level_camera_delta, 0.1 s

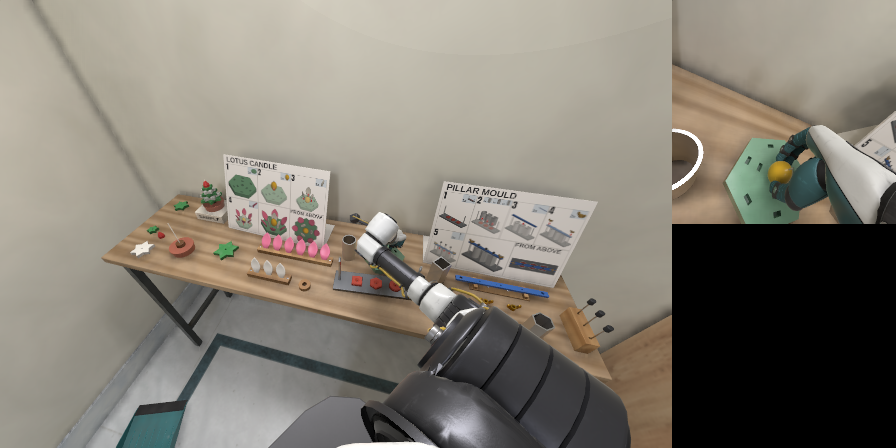R 174 677 600, -1 100 -1, 57 1 82, 26, tips 15 25 125, 23 66 125, 6 67 125, -10 43 56, -22 42 51. Base. Head -42 42. Camera 728, 0 67 74, 100 0 0

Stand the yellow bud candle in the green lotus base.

R500500500500500500499t500499500i500501500m500501500r500499500l500500500 B500500500 E501500
